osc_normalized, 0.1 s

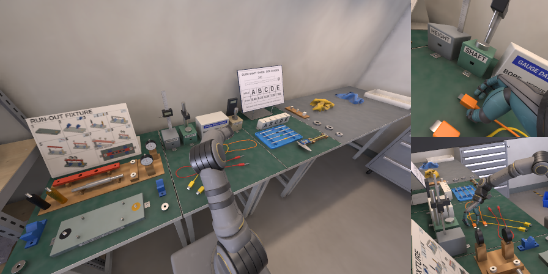R 578 -132 15, 2 34 -94, 100 -6 0, 31, tips 13 18 104, 20 61 105, 5 62 105. Base. Camera 18 122 594, 71 -33 -63, -42 -91 0

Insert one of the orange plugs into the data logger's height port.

[-0.001, -0.003, -0.004, 0.000, 0.000, 0.000, 0.70, 0.013, 0.099, -0.031, -0.006, -0.054, -0.013, 0.000, -0.047, -0.013, 0.000, 0.000, 0.000]
